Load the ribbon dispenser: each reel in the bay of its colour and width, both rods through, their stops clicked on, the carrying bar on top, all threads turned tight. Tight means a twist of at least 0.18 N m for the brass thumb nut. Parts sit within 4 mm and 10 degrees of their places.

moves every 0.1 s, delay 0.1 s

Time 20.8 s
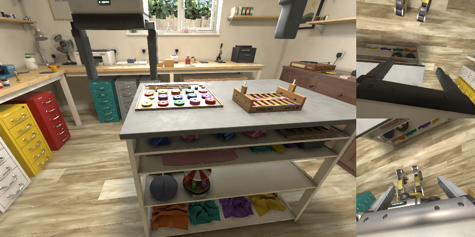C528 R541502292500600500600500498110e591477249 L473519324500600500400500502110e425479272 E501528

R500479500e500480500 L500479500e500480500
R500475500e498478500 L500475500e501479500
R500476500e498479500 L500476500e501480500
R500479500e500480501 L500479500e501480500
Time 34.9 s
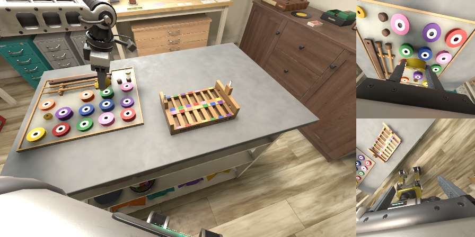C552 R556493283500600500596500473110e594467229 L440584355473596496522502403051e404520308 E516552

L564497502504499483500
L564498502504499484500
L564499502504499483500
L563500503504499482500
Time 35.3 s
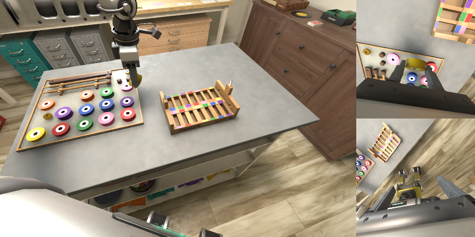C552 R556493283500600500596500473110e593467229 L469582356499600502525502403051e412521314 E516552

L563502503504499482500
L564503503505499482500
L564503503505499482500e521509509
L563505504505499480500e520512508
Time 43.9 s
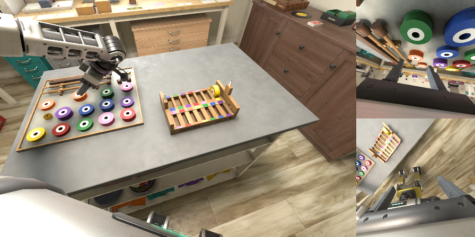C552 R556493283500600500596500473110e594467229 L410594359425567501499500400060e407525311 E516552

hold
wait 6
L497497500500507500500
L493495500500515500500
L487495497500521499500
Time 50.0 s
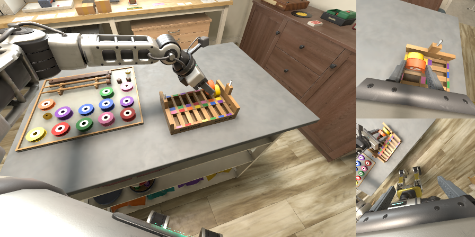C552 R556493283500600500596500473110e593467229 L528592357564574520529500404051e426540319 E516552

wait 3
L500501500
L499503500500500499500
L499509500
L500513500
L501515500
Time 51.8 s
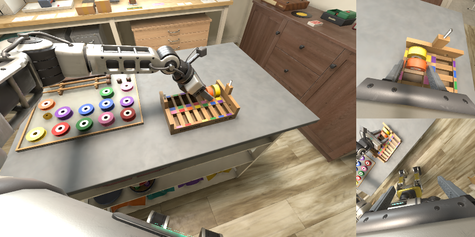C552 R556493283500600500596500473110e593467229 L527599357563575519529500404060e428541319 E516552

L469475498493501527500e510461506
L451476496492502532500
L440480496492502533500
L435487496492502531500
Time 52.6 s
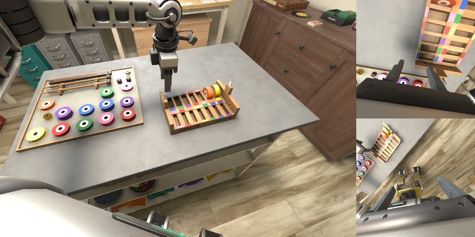C552 R556493283500600500596500473110e594467229 L481586354482598498524502403060e428521320 E516552

L438511497492502533500
L446516497492502534500
L465516498493501529500
L482514499495501521500
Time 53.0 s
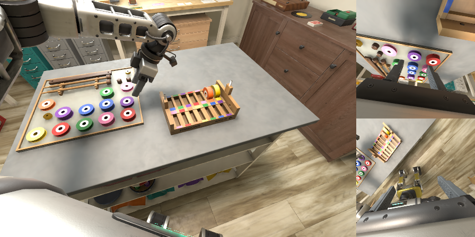C552 R556493283500600500596500473110e594467229 L456592352438577488521501402060e435525322 E516552

L493508500497501512500
L498503500
hold
hold
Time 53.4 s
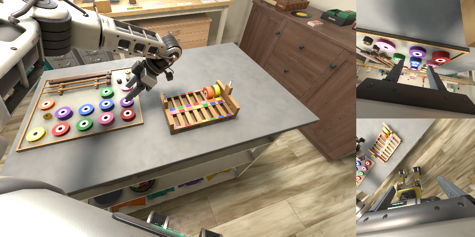C552 R556493283500600500596500473110e594467229 L453594352427567485520500402060e439527322 E516552

hold
L495508499
L490515498
L491517498e497505500
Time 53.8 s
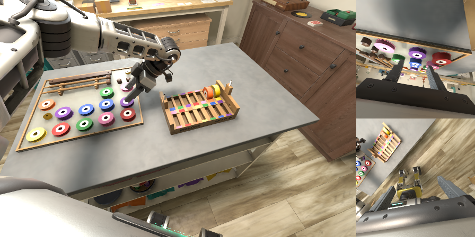C552 R556493283500600500596500473110e593467229 L451597352427567485520500402060e438528322 E516552

L494517499
L497515500
L499513500
L500507500
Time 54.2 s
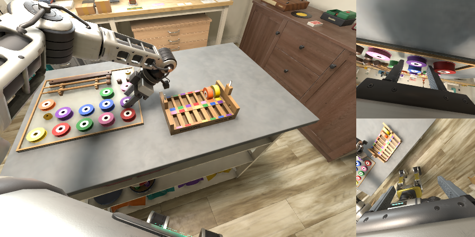C552 R556493283500600500596500473110e594467229 L449604351427567485520500402060e438531322 E516552

hold
L500500500
L500500500500500500488
hold
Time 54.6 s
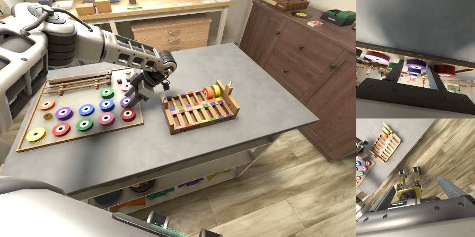C552 R556493283500600500596500473110e594467229 L449605351427567485520500402051e438532322 E516552

hold
hold
L500500500500500500495
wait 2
L501486500501500497504
L504471500502500494500
L511459499503499486500
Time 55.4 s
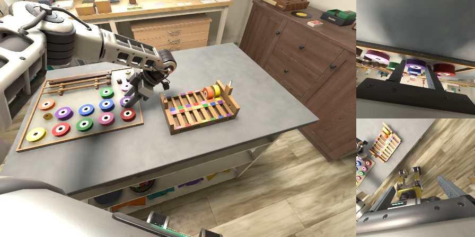C552 R556493283500600500596500473110e594467229 L449601351429569486520500402051e435528322 E516552

L522453497505499478500
L536456495506498474500
L548464494506498472500
L558475493506498472500
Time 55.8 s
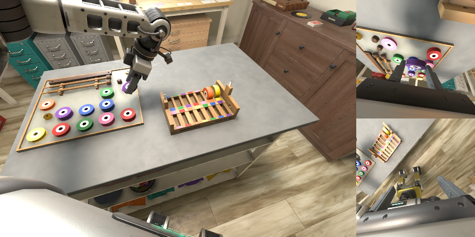C552 R556493283500600500596500473110e594467229 L459584350452587491521502402051e426519319 E516552

L563484491507498473500e500495499
L565493490506499475500e505499501
L567499491506499475500e508504503
L567505491506498475500
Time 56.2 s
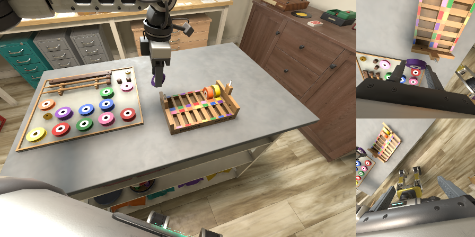C552 R556493283500600500596500473110e593467229 L490575346495600501524502403051e426516319 E516552

L566510490506499475500
L566514491506499474500
L565518492507498473500
L561523493508498470500
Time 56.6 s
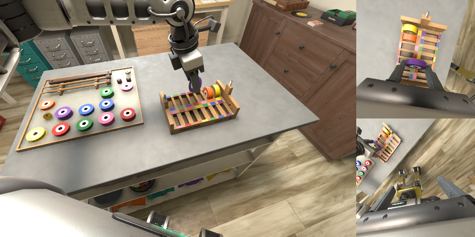C552 R556493283500600500596500473110e593467229 L519579342533594511528501404051e431525321 E516552

L555526493508499469500
L538526494505500479500
L521523495502500491500e509520500
L509515498e506508500
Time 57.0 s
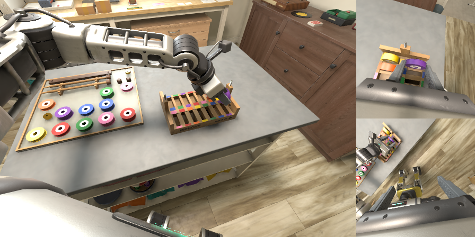C552 R556493283500600500596500473110e594467229 L538588340563576519529500404051e433536321 E516552

Le502503500
hold
hold
L500500500
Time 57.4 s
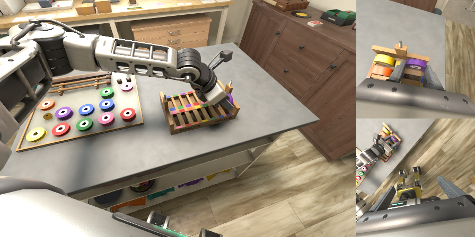C552 R556493283500600500596500473110e594467229 L540592339564574520530500404051e435538321 E516552

hold
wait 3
L500502500
L501504501
L501508501
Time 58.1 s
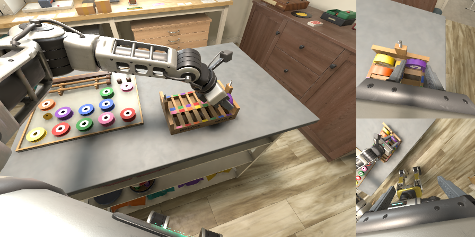C552 R556493283500600500596500473110e594467229 L540593339564574520530500404051e435538321 E516552

L500512500
L499514500
L500513500
L500508500
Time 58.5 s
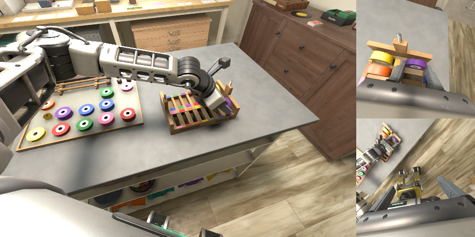C552 R556493283500600500596500473110e594467229 L540598339564574520530500404051e435541321 E516552

L500503500500500500510
L499501500500500500509
hold
hold
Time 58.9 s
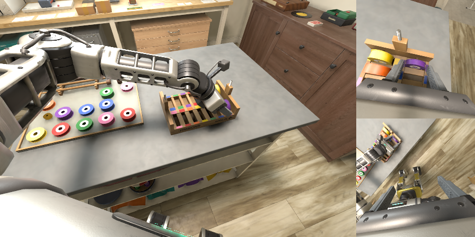C552 R556493283500600500596500473110e593467229 L541599339564574520529500404060e435542321 E516552

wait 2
L496490499500502508500
L489478498501505516500
L474468497502509523500
L458467494502511529500e502454501
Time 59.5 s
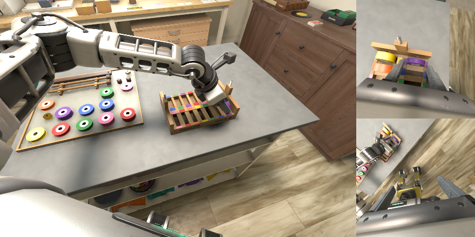C552 R556493283500600500596500473110e593467229 L534591339548586517522507403060e437531322 E516552

L445473493502511530500e494456497
L438481493502510529500e489468495
L435489493501509527500e482477493
L434493493501509525500
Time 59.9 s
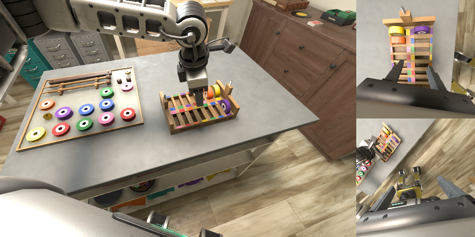C552 R556493283500600500596500473110e593467229 L508582335510598515501515401060e432516320 E516552

L434497493502509524500
L434500493502508524500
L434503493501508524500
L434506493501508524500
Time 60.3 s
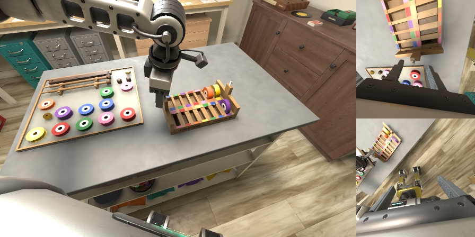C552 R556493283500600500596500473110e593467229 L483581332481597517485515402060e425512317 E516552

L435509494502508525500e483497493
L436511495502509526500e489500495
L439515495502510529500e496505500
L445519495502511530500e503509504
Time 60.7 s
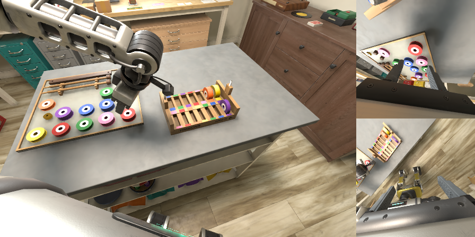C552 R556493283500600500596500473110e594467229 L451587329444579526465506406060e417513314 E516552

L462520497502508520500e503511504
L479519498501503508500e499511502
L491513499e499506501
L497505500
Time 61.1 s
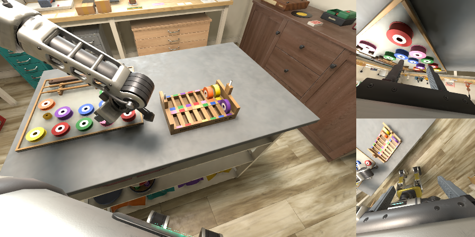C552 R556493283500600500596500473110e593467229 L440594328433567531458500409060e417516315 E516552

hold
hold
hold
L496508502
L493515504
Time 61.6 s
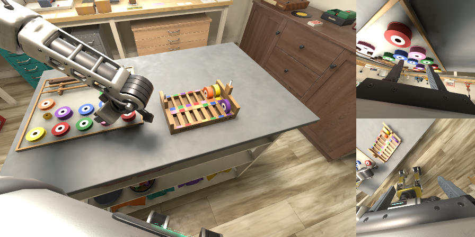C552 R556493283500600500596500473110e593467229 L439595329433567531458500409060e417517315 E516552

L493517503
L495517502
L498515501
L499512500
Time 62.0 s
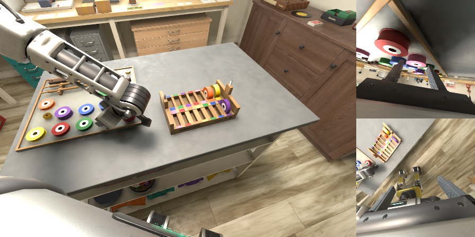C552 R556493283500600500596500473110e593467229 L437602330433567531458500409060e417521316 E516552

L500507500
hold
hold
L500500500500500500488
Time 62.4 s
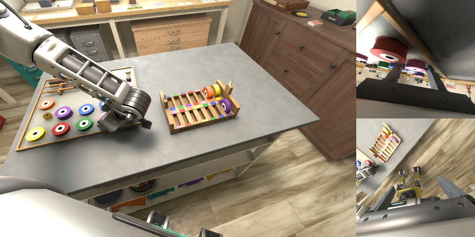C552 R556493283500600500596500473110e593467229 L437604330433567531458500409060e417522316 E516552

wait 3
L500500500500500500495
hold
hold
L504487501500500501504
L510474503500500500500
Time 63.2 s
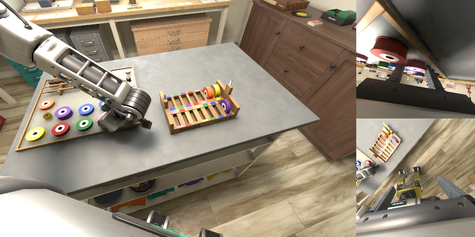C552 R556493283500600500596500473110e593467229 L437602330432567531458500409051e418521316 E516552

L523466508500498496500
L535463512500496491500
L544466514499494482500
L550471514498491474500
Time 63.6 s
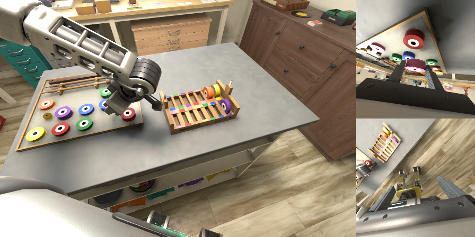C552 R556493283500600500596500473110e593467229 L449588334439574528462504408051e419515316 E516552

L553475515498490472500
L555478516498490472500e504492500
L558482517498490472500
L560486518498490472500
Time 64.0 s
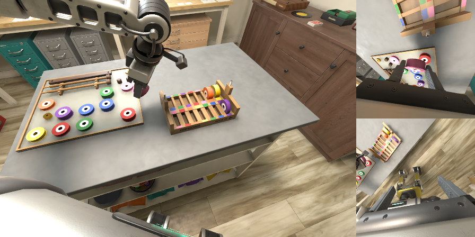C552 R556493283500600500596500473110e593467229 L476577342476596518483514402051e421510315 E516552

L561492519498490471500
L562496519499489469500
L560505518499488467500
L555515517498488466500
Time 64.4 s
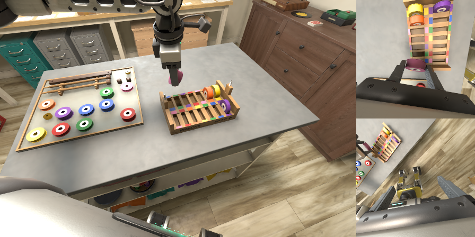C552 R556493283500600500596500473110e593467229 L500574349514598515504514401051e424514318 E516552

L546528515498488466500e494533502
L535536512498489468500
L520535506499491474500
L509529502499494482500
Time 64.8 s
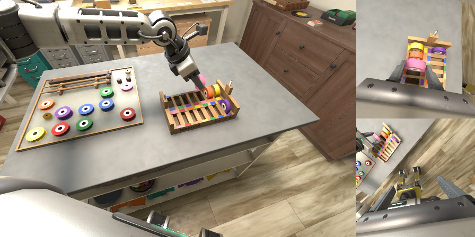C552 R556493283500600500596500473110e593467229 L520587355559579518527502404051e421531318 E516552

L503518500500497491500
hold
hold
hold
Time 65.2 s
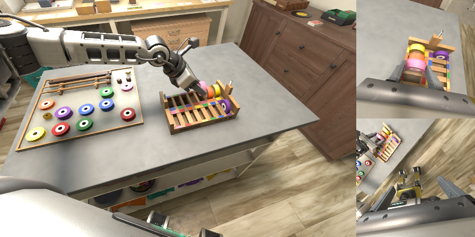C552 R556493283500600500596500473110e593467229 L521591355564574520530500405051e420536317 E516552

hold
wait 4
L500501500
L501503500
L501509500
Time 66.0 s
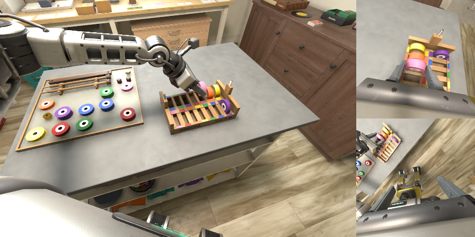C552 R556493283500600500596500473110e593467229 L521592355564574520530500404051e420536317 E516552

L500513500
L500514500500500499500
L500513500
L500509500
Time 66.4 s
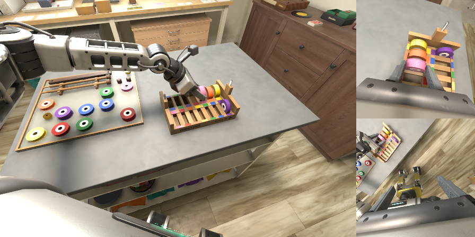C552 R556493283500600500596500473110e593467229 L521598355564574520530500404051e421538317 E516552

L500503500500500500510
L500500500500500500509
hold
hold
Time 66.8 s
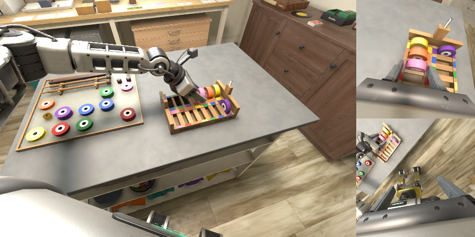C552 R556493283500600500596500473110e593467229 L521599355565574520530500404060e421539317 E516552

hold
hold
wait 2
L497489499498499504500
L493476498495497509500
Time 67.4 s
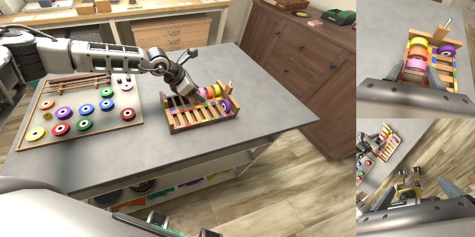C552 R556493283500600500596500473110e593467229 L521599355565574520530500404060e421539317 E516552

L481466494491495515500
L466462490488494519500
L453467487487494520500
L444476485487494520500e483472491
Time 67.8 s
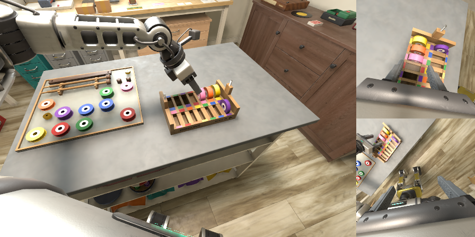C552 R556493283500600500596500473110e593467229 L509583352543589512538494408060e418525317 E516552

L440485483488495518500
L438491483489496517500
L437496483490496516500
L437499482491495515500
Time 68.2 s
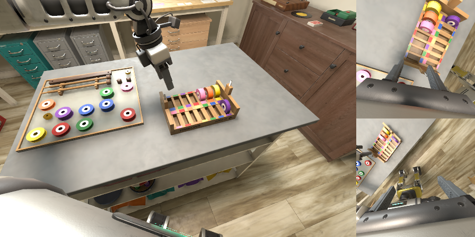C552 R556493283500600500596500473110e594467229 L483577345518598498547490412060e408519311 E516552

L437502482491495514500
L438505482491496514500
L438507483491496514500
L438508483491496514500e478502480
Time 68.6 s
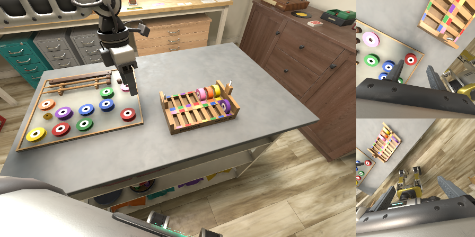C552 R556493283500600500596500473110e594467229 L456578336498599486555490417060e396521302 E516552

L438509482491496514500
L438510482491496514500
L438512482490496515500
L439513483490496515500
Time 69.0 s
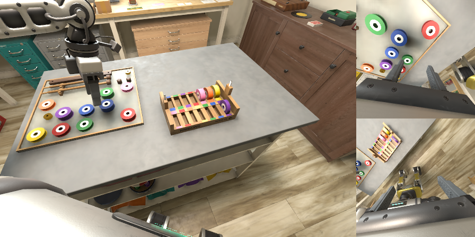C552 R556493283500600500596500473110e594467229 L429582329479594472562491422060e388524293 E516552

L440514483490495516500
L440515482490495517500
L441516482488495519500
L445516483487494520500
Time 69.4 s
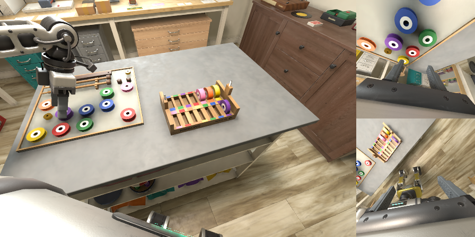C552 R556493283500600500596500473110e594467229 L402588321460580456569495428060e384528288 E516552

L458515487491496514500
L473513492496499507500
L486508496
hold
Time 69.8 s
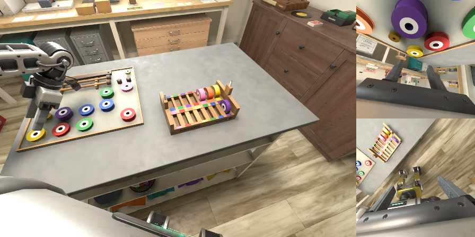C552 R556493283500600500596500473110e594467229 L387594316450567445573499432060e383529287 E516552

hold
hold
hold
L496507497
L493515494
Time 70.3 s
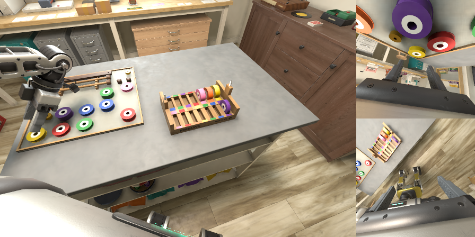C552 R556493283500600500596500473110e594467229 L386595316450567446573500432060e383530286 E516552

L493518494
L495517496e501500503
L497515498
L499512499
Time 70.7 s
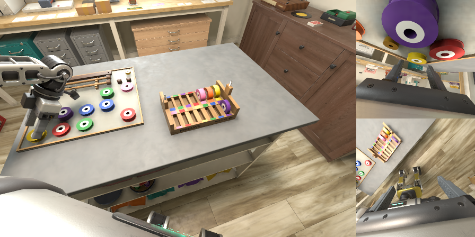C552 R556494283500600500596500473110e594467229 L383603313450567445573500432060e383531287 E516552

L500508500
hold
hold
L500499499500500500488
